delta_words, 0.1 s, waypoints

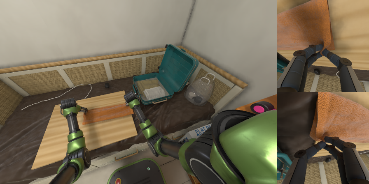R -91 715 535, -40 88 26, -78 -18 -60, 0, tips 0 -1 142, 12 12 144, -12 5 148. L -477 715 447, 22 92 33, -97 20 11, 0, tips 0 5 145, 12 -8 146, -12 -6 148. Base. Head -18 46. Camera 793, 0 72 69, 100 0 0

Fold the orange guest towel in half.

R left 3 down 5 away 15 tipnear 1 cw 1t500520486i500484493m500474485 L left 5 down 5 away 15 tipnear 1 ccw 1 tipleft 1 open 1t500474483i500523488m500527485 B500500500 E502500
